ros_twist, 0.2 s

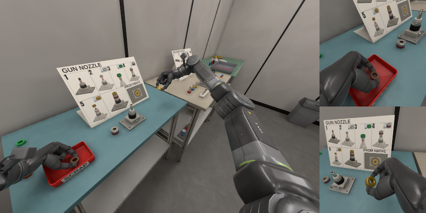R 634 -348 157, -20 64 -75, 95 30 0, 15, tips 14 26 124, 15 66 125, 7 45 62, -10 43 56, -22 42 51. L 468 104 22, -4 -50 -87, -100 8 0, 11, tips 15 -28 124, 15 -63 126, 7 -45 62, -11 -43 56, -22 -42 51. Base. Camera 152 -46 436, 68 -44 -59, -49 -87 8

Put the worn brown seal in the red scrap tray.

right_twist: {linear: {x: 0.000, y: 0.000, z: 0.000}, angular: {x: 0.00, y: 0.00, z: 0.00}}
right_gripper: {position: 0.000}
right_thumb: {thumb_x: 0.000, thumb_y: 0.000, thumb_z: 0.000}
right_index: {index_x: 0.000, index_y: 0.000, index_z: 0.000}
right_middle: {middle_x: 0.000, middle_y: 0.000, middle_z: 0.000}
right_ring: {ring_x: 0.000, ring_y: 0.000, ring_z: 0.000}
right_little: {little_x: 0.000, little_y: 0.000, little_z: 0.000}
left_twist: {linear: {x: 0.000, y: 0.000, z: 0.000}, angular: {x: 0.00, y: 0.00, z: 0.00}}
left_gripper: {position: 0.010}
left_thumb: {thumb_x: 0.000, thumb_y: 0.046, thumb_z: 0.010}
left_index: {index_x: -0.005, index_y: -0.050, index_z: 0.015}
left_middle: {middle_x: 0.000, middle_y: 0.000, middle_z: 0.000}
left_ring: {ring_x: 0.000, ring_y: 0.000, ring_z: 0.000}
left_little: {little_x: 0.000, little_y: 0.000, little_z: 0.000}
cmd_vel: {linear: {x: 0.000, y: 0.000}, angular: {z: 0.00}}
